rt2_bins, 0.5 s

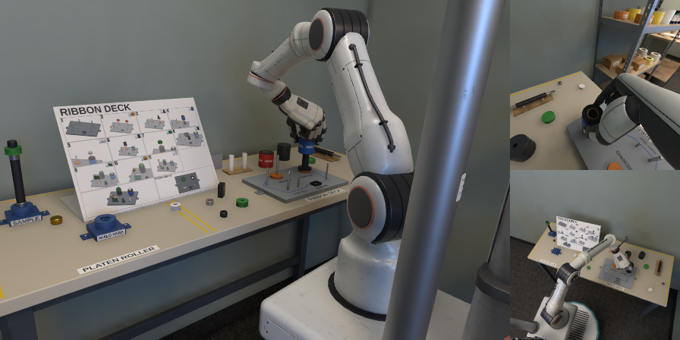R 584 -445 134, 24 -41 -88, -86 -51 0, 30, tips 22 31 177, 22 101 178, 9 64 89, -15 61 80, -31 59 73. Base. Camera -204 604 450, 67 -67 -32, -70 -71 5

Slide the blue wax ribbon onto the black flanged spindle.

0 128 125 127 128 128 128 227 128 128 128 128 128 128 128 128 128 128 128 128 128 128 128 128 128 128
